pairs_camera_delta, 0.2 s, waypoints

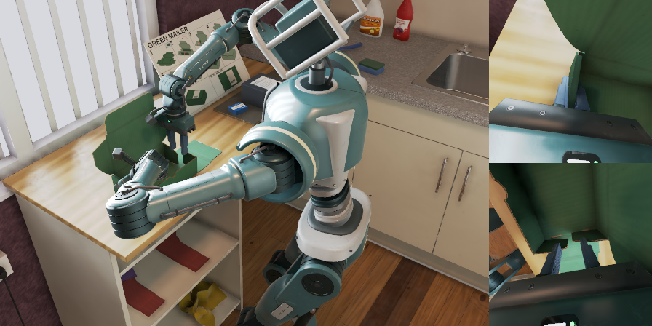R -203 -46 1539, 1 81 58, -82 -33 47, 36. L -346 81 1440, -54 37 75, 58 -49 65, 10. Base. Camera 1832, -1 -81 -59

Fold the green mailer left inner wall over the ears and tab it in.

R: position x=+0 y=+7 z=+9 rotation rx=+0.0 ry=+0.9 rz=-0.9 grip=+3 | L: position x=-3 y=+15 z=+10 rotation rx=+0.2 ry=-0.4 rz=+0.1 grip=-1 | base forward=+0 left=+0 turn_left=+0.0
